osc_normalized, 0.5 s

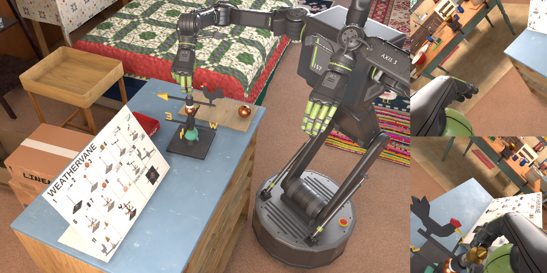R 505 -275 275, 1 2 -100, 74 68 2, 18, tips 15 31 124, 24 64 126, 7 64 125, -10 41 57, -22 41 52. L 383 178 390, 0 0 -100, -95 -31 0, 96, tips 15 12 123, 21 -106 124, 4 -106 125, -13 -107 122, -28 -104 102. Base. Camera 1077 639 1059, -42 -59 -69, -81 58 -1

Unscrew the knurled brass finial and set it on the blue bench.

[-0.091, -0.254, 0.127, 0.005, 0.005, 0.000, 0.94, 0.000, 0.000, 0.000, 0.000, 0.000, 0.000, 0.000, 0.000, 0.000, -0.006, 0.007, -0.005, -0.003, 0.008, -0.007, 0.001, 0.002, -0.001, 0.000, 0.000, 0.000, -1.00, 0.000, 0.000, 0.000, 0.000, 0.000, 0.000, 0.000, 0.000, 0.000, 0.000, 0.000, 0.000, 0.000, 0.000, 0.000, 0.000, 0.000, 0.000]
